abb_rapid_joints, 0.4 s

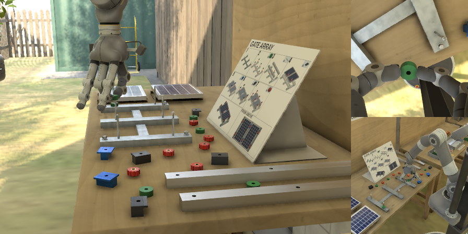R joints -31 24 -28 122 6 44 91, 501 53 117, 0 -1 -100, -34 -94 1, 23, tips 0 -25 158, 30 114 166, 0 20 160, -30 114 166. Torso joints 803. Base. Camera 704 -1070 348, -2 97 -25, 100 2 -1
MoveAbsJ [-31.4,23.7,-27.7,122.0,5.6,44.2,90.7], vmax, fine, tool0;
g_MoveTo 22.6;
Set_thumb [0.0,-25.5,157.7];
Set_index [30.3,113.5,166.4];
Set_middle [0.0,20.4,159.8];
Set_ring [-30.3,113.7,166.2];
Set_torso [803.4];
Set_base [0.0,0.0,0.0];

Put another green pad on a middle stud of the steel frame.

MoveAbsJ [-43.1,25.4,-25.9,119.9,5.9,44.6,103.9], vmax, fine, tool0;
g_MoveTo 7.8;
Set_thumb [0.0,-23.8,157.3];
Set_index [30.3,117.0,163.5];
Set_middle [0.0,17.6,158.8];
Set_ring [-30.3,117.1,163.5];
